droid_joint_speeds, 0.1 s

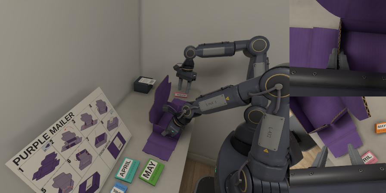R joints 11 18 23 87 -18 80 -50, 456 -211 130, -1 16 -99, 90 -42 -8, 48. L joints -72 33 -53 120 -9 19 33, 454 73 25, 50 -2 -86, 3 -100 4, 3. Torso joints 351. Base. Camera 261 641 628, 40 -74 -54, -88 -48 0

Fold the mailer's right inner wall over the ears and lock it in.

[0.38, -0.34, -0.29, 0.20, 0.52, -0.46, 0.67, 0.56, 0.55, -0.39, 0.43, 0.16, 0.16, -0.29, -0.27, 1.00, 0.000, 0.000, 0.000, 0.00]
